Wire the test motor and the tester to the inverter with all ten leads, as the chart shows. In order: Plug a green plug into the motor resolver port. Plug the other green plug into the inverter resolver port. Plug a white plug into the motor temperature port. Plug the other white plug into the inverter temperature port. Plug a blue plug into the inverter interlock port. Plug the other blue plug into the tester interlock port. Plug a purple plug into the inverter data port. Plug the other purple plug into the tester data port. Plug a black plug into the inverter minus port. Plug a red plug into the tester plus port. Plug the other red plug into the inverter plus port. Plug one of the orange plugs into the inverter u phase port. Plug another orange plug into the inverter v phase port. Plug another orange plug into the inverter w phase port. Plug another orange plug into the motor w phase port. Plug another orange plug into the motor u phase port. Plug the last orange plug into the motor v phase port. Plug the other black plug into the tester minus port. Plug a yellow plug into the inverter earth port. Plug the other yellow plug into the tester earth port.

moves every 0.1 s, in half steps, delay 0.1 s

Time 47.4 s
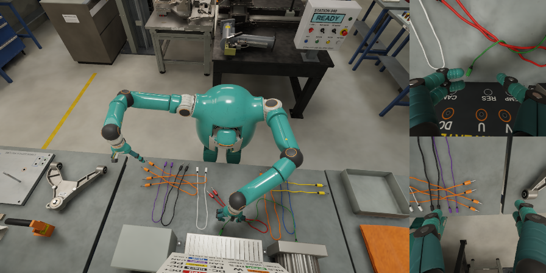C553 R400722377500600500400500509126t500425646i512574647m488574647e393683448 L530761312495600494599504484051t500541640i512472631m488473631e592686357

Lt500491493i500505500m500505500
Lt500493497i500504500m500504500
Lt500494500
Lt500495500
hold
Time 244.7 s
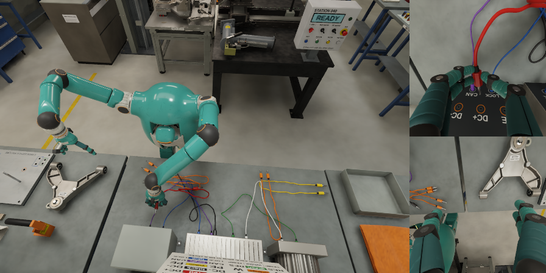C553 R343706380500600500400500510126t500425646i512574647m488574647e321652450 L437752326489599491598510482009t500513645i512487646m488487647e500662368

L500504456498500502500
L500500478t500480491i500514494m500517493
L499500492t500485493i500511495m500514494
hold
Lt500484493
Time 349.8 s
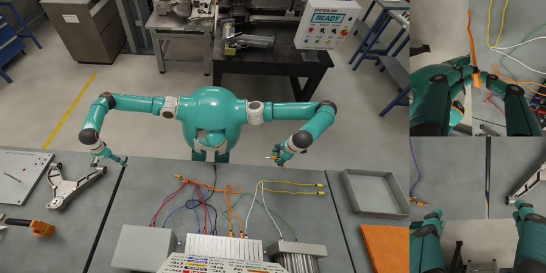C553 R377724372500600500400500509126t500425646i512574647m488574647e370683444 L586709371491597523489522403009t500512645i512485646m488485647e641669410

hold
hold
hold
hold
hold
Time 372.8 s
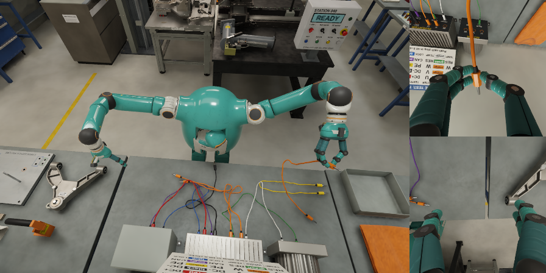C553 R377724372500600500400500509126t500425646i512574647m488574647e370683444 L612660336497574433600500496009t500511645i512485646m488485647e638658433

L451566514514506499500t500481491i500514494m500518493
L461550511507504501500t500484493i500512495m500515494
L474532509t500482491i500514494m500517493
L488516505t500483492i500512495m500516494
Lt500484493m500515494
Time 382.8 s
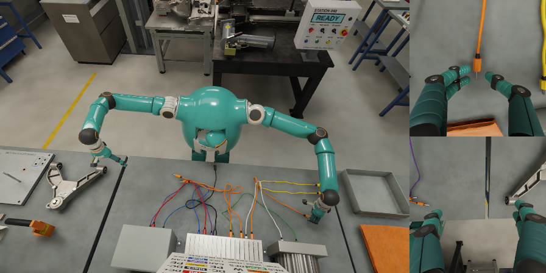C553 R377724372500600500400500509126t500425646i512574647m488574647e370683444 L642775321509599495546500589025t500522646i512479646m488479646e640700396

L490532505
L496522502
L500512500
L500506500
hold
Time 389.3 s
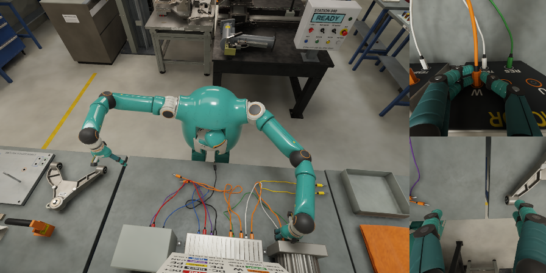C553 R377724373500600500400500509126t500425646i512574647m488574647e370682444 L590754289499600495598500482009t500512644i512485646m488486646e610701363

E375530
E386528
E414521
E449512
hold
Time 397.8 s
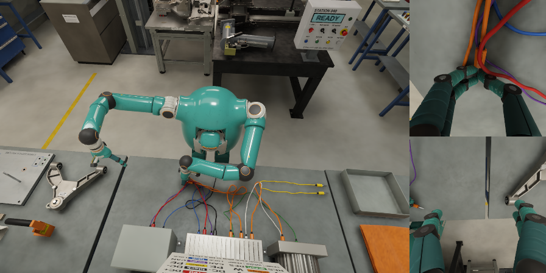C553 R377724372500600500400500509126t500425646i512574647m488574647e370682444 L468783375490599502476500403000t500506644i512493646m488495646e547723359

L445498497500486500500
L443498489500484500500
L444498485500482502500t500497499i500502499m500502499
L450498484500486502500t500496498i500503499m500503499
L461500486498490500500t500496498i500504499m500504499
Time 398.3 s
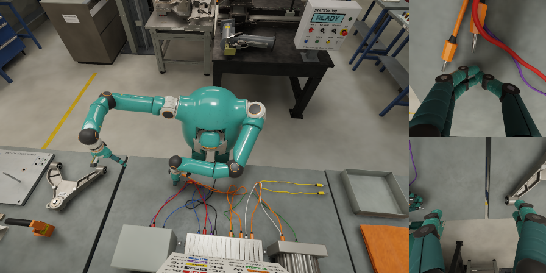C553 R377724372500600500400500509126t500425646i512574647m488574647e370682444 L454782373490599501490500401000t500504644i512494645m488495645e534722363

L477500490498494500500t500495498
Lt500494497i500505498m500505498
Lt500498499i500502499m500502499
L500500500t500501501i500500501m500500501
Li500500501m500500501
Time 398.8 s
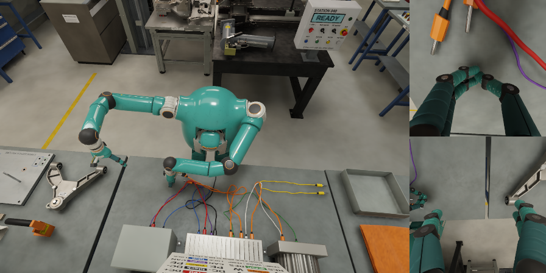C553 R377724372500600500400500509126t500425646i512574647m488574647e370682444 L449782371490599500495500400000t500503643i512495645m488495645e529721366

Lt500503501i500498500m500498500
Lt500510501i500492500m500492500
Lt500515501i500486500m500486500
Lt500514501i500487501m500487501
hold
Lt500504500m500496500
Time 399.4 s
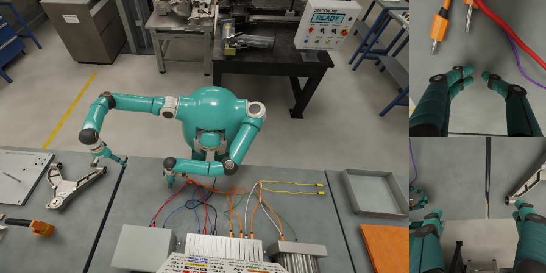C553 R377724372500600500400500509126t500425646i512574647m488574647e370682444 L448782371490599500495499400017t500518646i512483646m488483646e529721366

hold
hold
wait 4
L502488500
L506472499
L522466498
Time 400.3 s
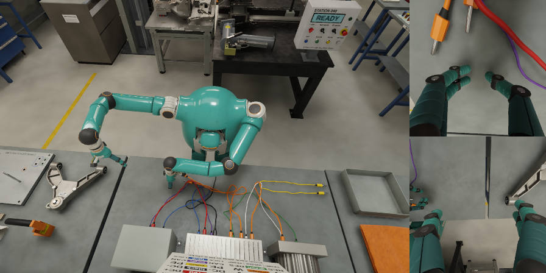C553 R377724372500600500400500509126t500425646i512574647m488574647e370682444 L449781371490599500495500400025t500522646i512480647m488479647e529721366

L542472498
L544482498
L536490499
L522496498
L510500499
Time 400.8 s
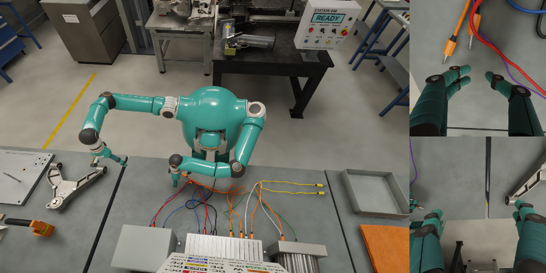C553 R377724372500600500400500509126t500425646i512574647m488574647e370682444 L457775370489599500495499400025t500522646i512480647m488479647e537718361

hold
L500500500
hold
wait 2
L512508505500508500500
L525518510500518500500
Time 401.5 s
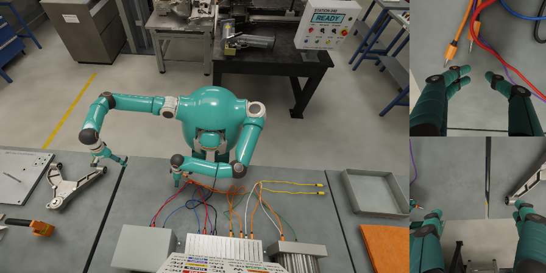C553 R377724372500600500400500509126t500425646i512574647m488574647e370682444 L459774370490599500495500400025t500522646i512480647m488479647e538719360

L537524515502526500500
L541526514502528500500
L539520509500518500500
L534512501500506500500
L530504497
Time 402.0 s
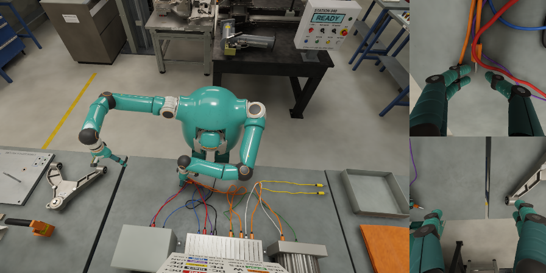C553 R377724372500600500400500509126t500425646i512574647m488574647e370682444 L468780373490599502475500403025t500522646i512480647m488479647e547722358

L528502493
L525500492
L526500494
L524500494
L522502496
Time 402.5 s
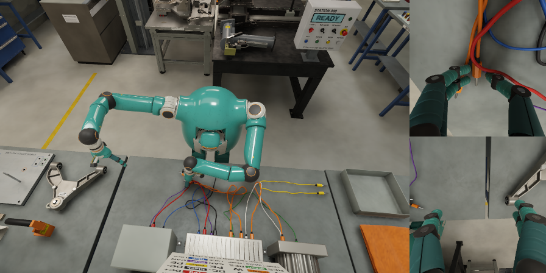C553 R377724372500600500400500509126t500425646i512574647m488574647e370682444 L475781372490599503475500403025t500522646i512480647m488479647e554722357

L514500497
hold
Lt500499499
hold
hold
L498506500
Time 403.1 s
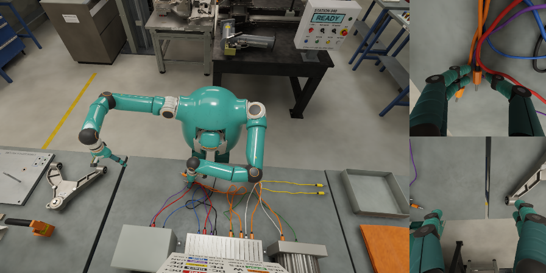C553 R377724372500600500400500509126t500425646i512574647m488574647e370682444 L478781371490599503475500403025t500521645i512480647m488479647e557722356

L498510500
L498508500
Lt500500501
hold
hold
L500504500t500496500i500505500m500504500
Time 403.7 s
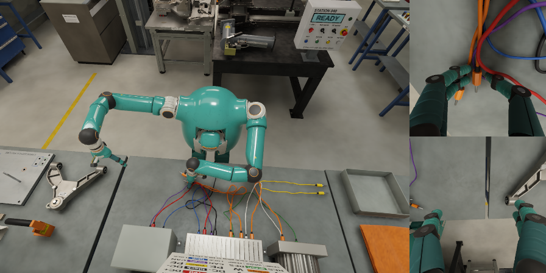C553 R377724372500600500400500509126t500425646i512574647m488574647e370682444 L478782371490599503475500403025t500521646i512480647m488479647e557723357

L500506500t500494500m500505500
L500506500t500494500i500505500m500505500
L500508500t500494500i500505500m500505500
Lt500494500i500505500m500505500
L500506498t500498499i500501500m500501500
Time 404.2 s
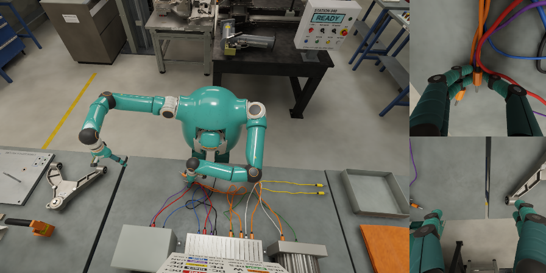C553 R377724372500600500400500509126t500425646i512574647m488574647e370682444 L478782371490599503475500403015t500516646i512483646m488484647e557723357

L500504496t500489495i500508498m500508497
L500500496t500480491i500515495m500515494
L500496498t500475487i500520492m500520491
L502494502t500477488
L503490516t500483492i500514495m500514495
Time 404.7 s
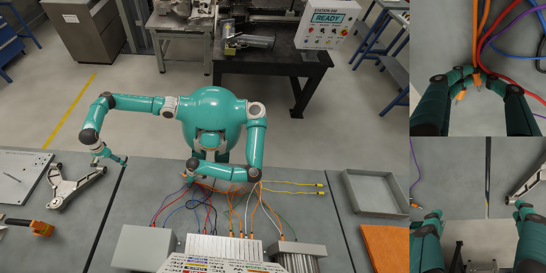C553 R377724372500600500400500509126t500425646i512574647m488574647e370682444 L478782371490599503475500403009t500512645i512486646m488486646e557723356

L507484530t500485493i500513495m500513495
L511474537
L517464537
L523454530
L530446521
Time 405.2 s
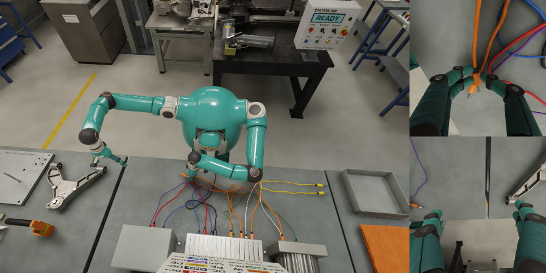C553 R377724372500600500400500509126t500425646i512574647m488574647e370682444 L480776379490599502475500403009t500512645i512485647m488486646e557721356

L539434511502494500500
L548426502502484498500
L558426495500472498500t500482491i500515494m500515494
L566430492500464498500t500480490i500516493m500516493
L569436490500460500500t500478488i500518492m500518492
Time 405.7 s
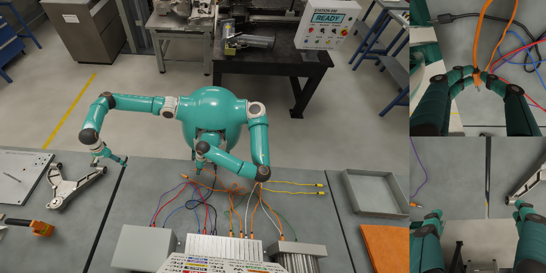C553 R377724372500600500400500509126t500425646i512574647m488574647e370682444 L492758381489599501487500401009t500512645i512485647m488486646e566713353

L571440488502460500500
L573442485502460498500
L575442485500460498500e577438507
L575444485500460498500e586422516
L575446485502460498500e585436524
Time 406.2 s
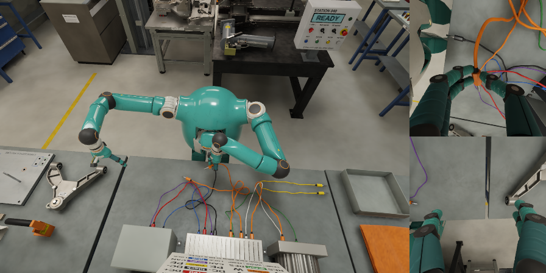C553 R377724372500600500400500509126t500425646i512574647m488574647e370683444 L512741378489599497524500403008t500511645i512486646m488486646e585701353

L575446485502464498500
L569452484502468498500
L553462487500478500500
L533476493
L516488497
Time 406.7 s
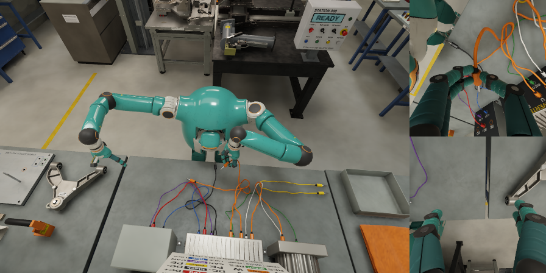C553 R377724372500600500400500509126t500425646i512574647m488574647e370683444 L530728374490599495553500415008t500511645i512486646m488486646e606688361

L504496498500500498500
hold
hold
hold
hold
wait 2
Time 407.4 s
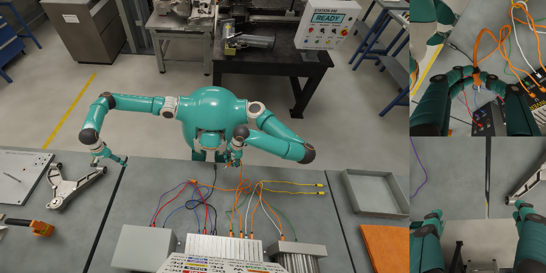C553 R377724372500600500400500509126t500425646i512574647m488574647e370683444 L532726373491599494553500415008t500511645i512485646m488486646e608687363

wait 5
L516498499500498500500
L538496495
L566494492500492500500
L589494488502486500500
L609492484502480500500
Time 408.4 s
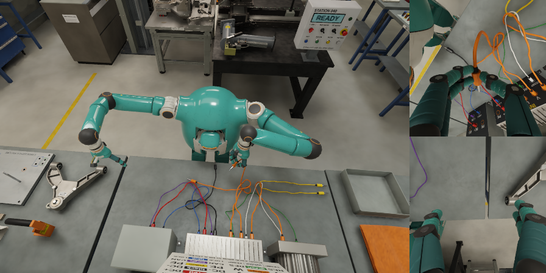C553 R377724372500600500400500509126t500425646i512574647m488574647e370683444 L543725372491599494557500418008t500511645i512485646m488486646e617687369

L621492483500474500500
L627492482500472498500
L625492481500472498500
L624496471500470498500
L621502461500470498500
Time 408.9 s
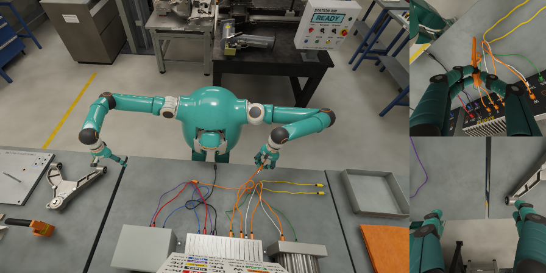C553 R377724372500600500400500509126t500425646i512574647m488574647e370683444 L576723367493599493575501434008t500511645i512485646m488486646e642678406

L616510447500470498500
L606518434498472500500
L595528419498472498500
L584536410500470498500
L569546401500470498500
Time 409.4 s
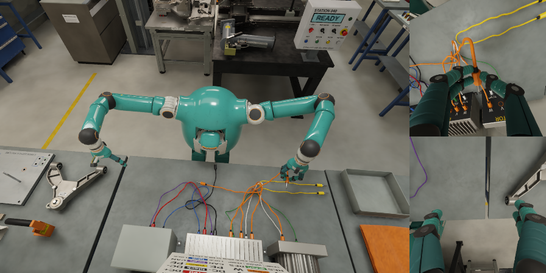C553 R377724372500600500400500509126t500425646i512574647m488574647e370683444 L605728350495599491590500457008t500511645i512485646m488486646e643668422

L557550394500472498500e503572419
L547556393500472498500
L536558390498474498500
L520566392498482498500
L504568391500492498500
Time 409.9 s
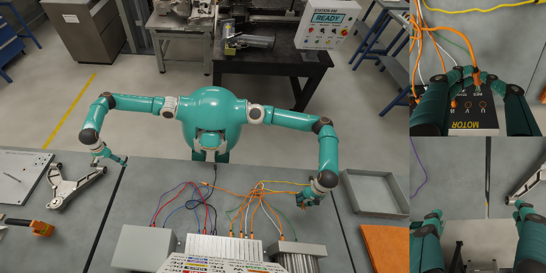C553 R377724372500600500400500509126t500425646i512574647m488574647e370683444 L620742322497600490598501481008t500511645i512485646m488486646e642687401

L491560398
L486544411
L486522435
L488508457498500498500
L492500477
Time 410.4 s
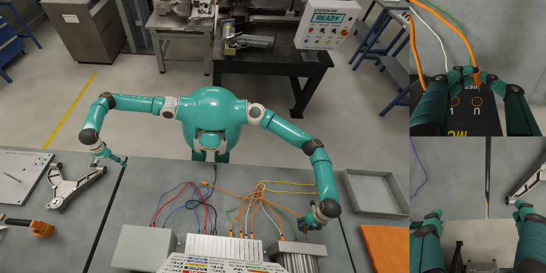C553 R377724372500600500400500509126t500425646i512574647m488574647e370683444 L619754300498600491598500483008t500511645i512485646m488486646e629700380

L495500488
hold
hold
hold
hold
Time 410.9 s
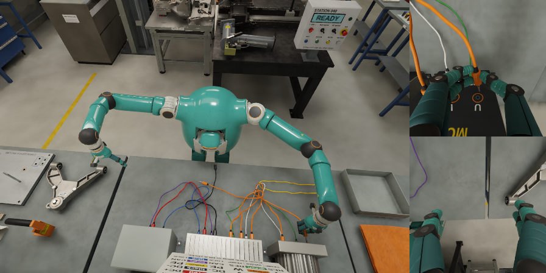C553 R377724372500600500400500509126t500425646i512574647m488574647e370683444 L618754297499600490599500483008t500511645i512485646m488486646e627701377

hold
L500498500494506501500
L500496498488512501500
L502496498486514501500
L502498496488514501500
L499500494
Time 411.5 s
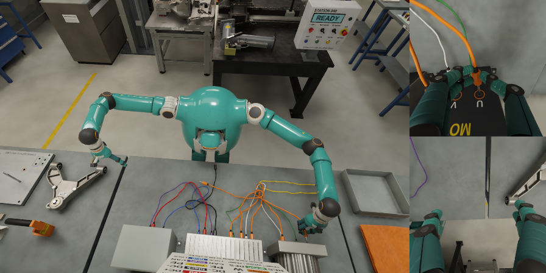C553 R377724372500600500400500509126t500425646i512574647m488574647e370683444 L619753297497598483597499475008t500511645i512485646m488486646e630701380

L499498494498502500500
L499498494
L499500492
L499500488
L499500484
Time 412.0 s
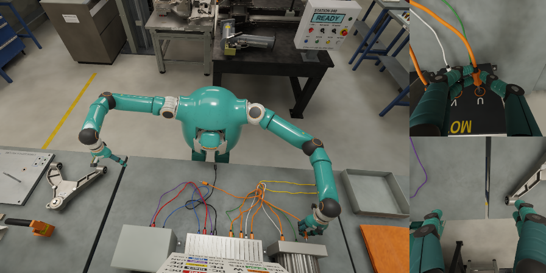C553 R377724372500600500400500509126t500425646i512574647m488574647e370683444 L618753295496598481596498473008t500511645i512485646m488487646e630701380

L497500488
hold
hold
L499500492t500475486i500521491m500520491
L499500486t500472483i500524489m500523489
L496500478t500471482i500525488m500524488
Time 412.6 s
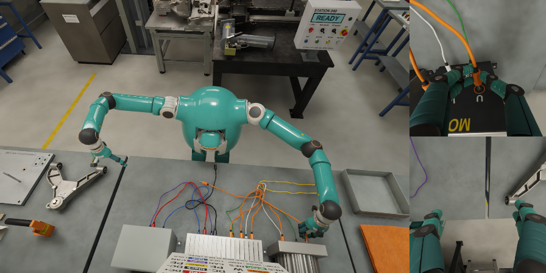C553 R377724372500600500400500509126t500425646i512574647m488574647e370683444 L618753292496598481596498473008t500511645i512485646m488487646e627701377

L497498472
L497500468
L495498466
L495498472
hold
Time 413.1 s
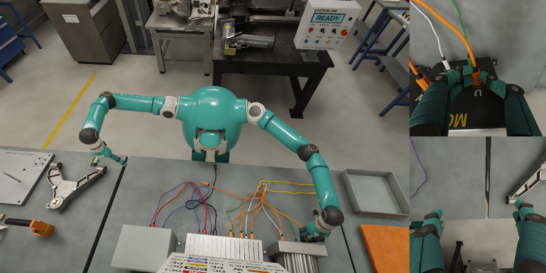C553 R377724373500600500400500509126t500425646i512574647m488574647e370683444 L618753288496598482596499473007t500510644i512485647m488487646e622702372

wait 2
L497498484496500500500
hold
L497498486i500525488m500524489
L497500492498500500500t500481489i500518492m500517493
L498500500500500500500t500497497i500505497m500504498
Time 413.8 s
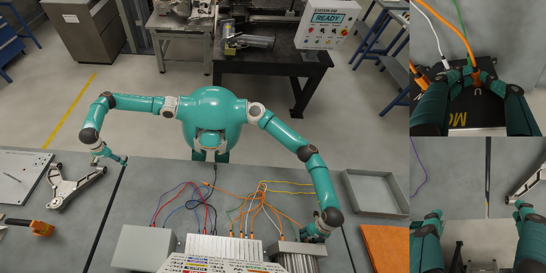C553 R377724373500600500400500509126t500425646i512574647m488574647e370683444 L618753287496598482596498472007t500510644i512485647m488487646e621702372

Lt500510501i500496500m500494500
L500498502t500511501i500494500m500492500
L501486510t500511502i500494501m500492501
L500472526t500505501i500496500m500496501
L482462550t500501500i500499500
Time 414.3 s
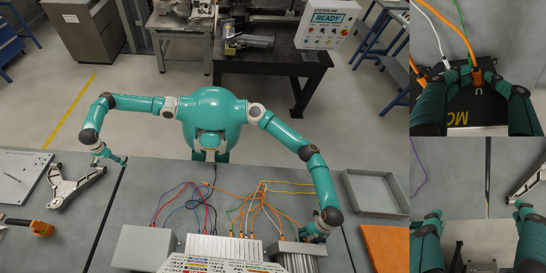C553 R377724372500600500400500509126t500425646i512574647m488574647e370683444 L618752288496598482596498472024t500521645i512480647m488480646e623701373

L458460572t500499500
L427474581502508500500m500501500
L401494581502520502500t500499500
L385510579504538502500
L380516573504552500500
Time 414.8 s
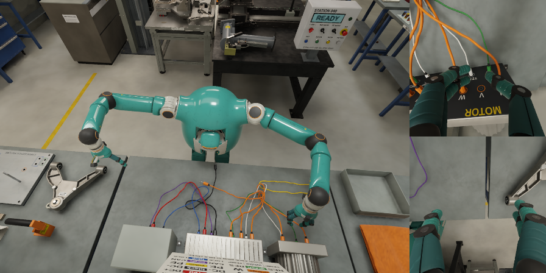C553 R377724372500600500400500509126t500425646i512574647m488574647e370683444 L603745306496598482594498466026t500522646i512479647m488479647e634697385

L380518571504560500500
L380520571504562502500
L380520571504560500500
L382518569504560500500
L382518567502560500500
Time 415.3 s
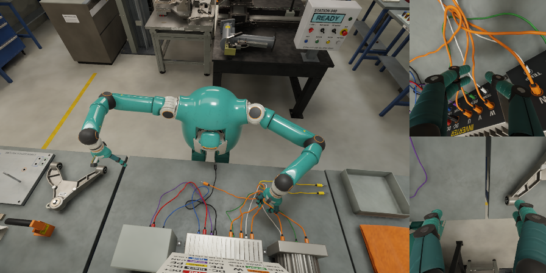C553 R377724372500600500400500509126t500425646i512574647m488574647e370682444 L570750326489599489564498423025t500522646i512479647m488480647e631700382

L382520569502560500500e449524448
L380518571502560498500e437524444
L380518569502560498500
L382518569502560498500
L384524571502560498500
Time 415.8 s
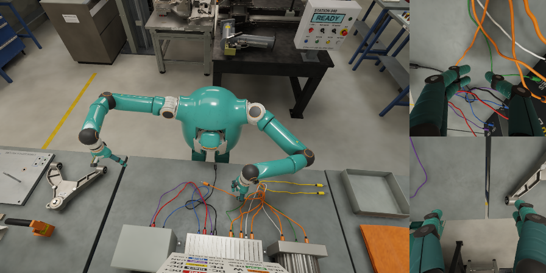C553 R377724372500600500400500509126t500425646i512574647m488574647e370682444 L538755344487599497512499401025t500522646i512479647m488480647e615708368

L386532571500558498500
L392542570500554498500
L410554566500538500500
L431558558500522500500
L456548542
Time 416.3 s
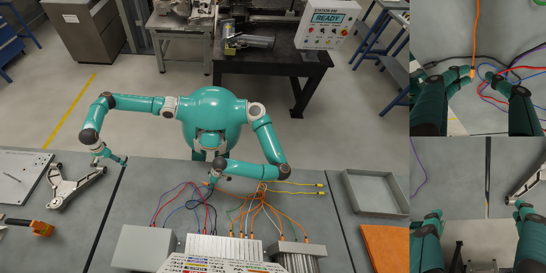C553 R377724372500600500400500509126t500425646i512574647m488574647e370682444 L508765363490599504463500407025t500522646i512479647m488480647e587717356

L476532524500502502500
L489518511
L496508504
hold
hold
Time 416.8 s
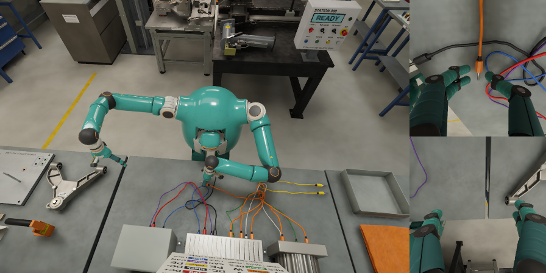C553 R377724372500600500400500509126t500425646i512574647m488574647e370682444 L501773370490599504459500409025t500522646i512479647m488480647e580723357

hold
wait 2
L502514498
L503528494
L503532494
L501530494500500498500
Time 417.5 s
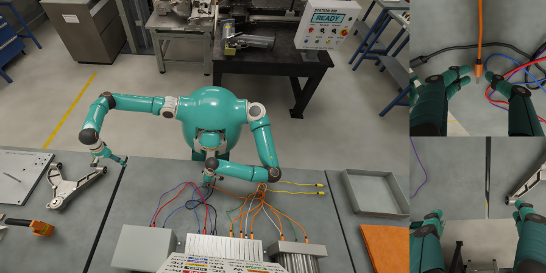C553 R377724372500600500400500509126t500425646i512574647m488574647e370682444 L502777369490599504459500409025t500522646i512479647m488480647e581724357

L502526498
L500520502
L503510508
L505504514
L507504513
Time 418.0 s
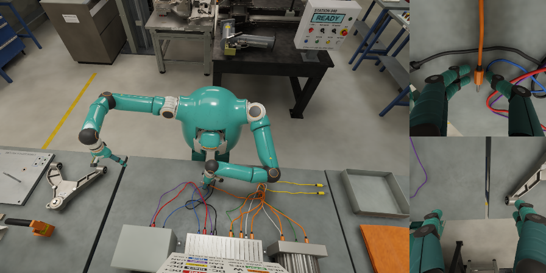C553 R377724372500600500400500509126t500425646i512574647m488574647e370682444 L502782370491599504459500409025t500522646i512479647m488480647e581727358

L505506510
L503504506
hold
hold
Lt500498500
Lt500495500i500504500m500504500
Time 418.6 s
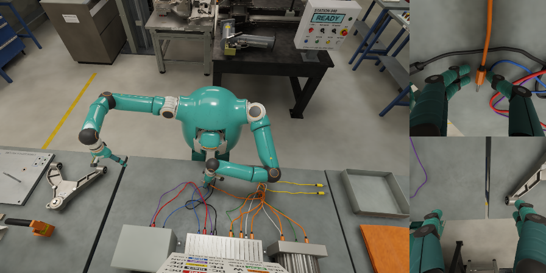C553 R377724372500600500400500509126t500425646i512574647m488574647e370682444 L503783371490599504459499409026t500523646i512479647m488480647e582728359

L502506502i500505500m500505500
L502508502t500494500i500505500m500505500
Lt500499500i500505500m500505500
L502510504i500505500m500505500
Li500505500m500505500
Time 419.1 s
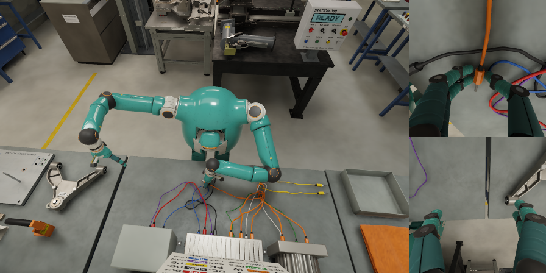C553 R377724372500600500400500509126t500425646i512574647m488574647e370682444 L503783371490599503459499409018t500520646i512485647m488486647e582728359

L502508504i500505500m500506500
L502506504i500505500m500500499
L502502502i500505500
L502500502i500506500
L500494502t500494498i500504498m500505499
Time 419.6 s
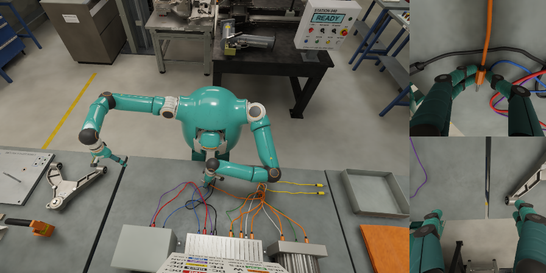C553 R377724372500600500400500509126t500425646i512574647m488574647e370682444 L503783371490599504459499409015t500522646i512491647m488488646e582728359

L500480500t500485494i500510494m500512496
L500462496t500477490i500516491m500517493
L499436492502496500500t500476489i500518491m500517493
L499410490502492500500m500515493
L499386490500480500500t500478490
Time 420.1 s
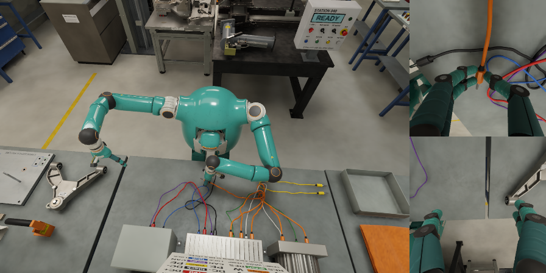C553 R377724372500600500400500509126t500425646i512574647m488574647e370683444 L503772371490599505461500408009t500518645i512492647m488492645e582724357

L501370488500466498500
L511366483500456498500e500404482
L526374478500452500500e525386492
L559402466502450500500e563412508
L592436455502448500500
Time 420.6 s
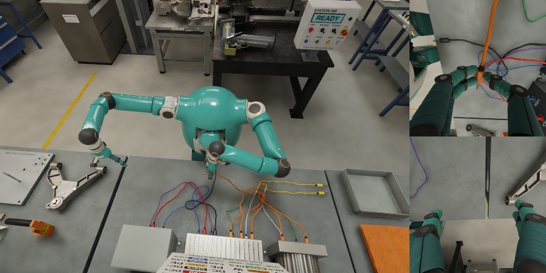C553 R377724372500600500400500509126t500425646i512574647m488574647e370682444 L507737366489599500496499400009t500518645i512492647m488492645e583701353

L616476447502448500500
L624506447500450498500
L624520449500450498500
L622524449500450500500
L624524449500448500500
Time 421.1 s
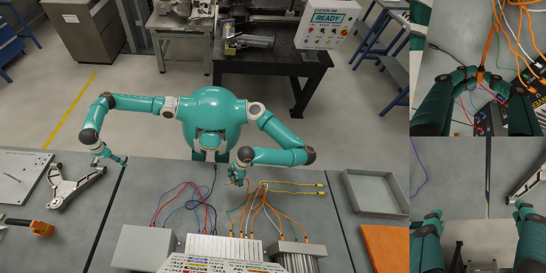C553 R377724372500600500400500509126t500425646i512574647m488574647e370683444 L539735352490599496544501410009t500518645i512492647m488492645e613695365

L626524448500448498500
L624524449500450498500
L622524449500450500500
L624524449500448500500
L624524447500448498500
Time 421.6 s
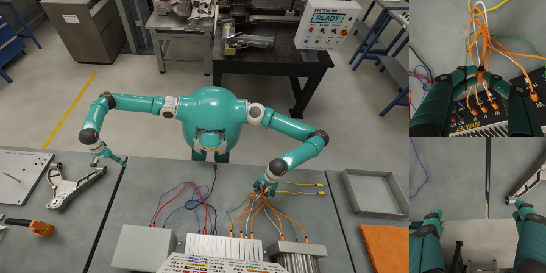C553 R377724372500600500400500509126t500425646i512574647m488574647e370683444 L573741338493599492580501441009t500518645i512492647m488492645e634693386

L623526445500450498500
L617528437500452498500
L595532421500462498500
L570538403500474498500
L533536395498488498500
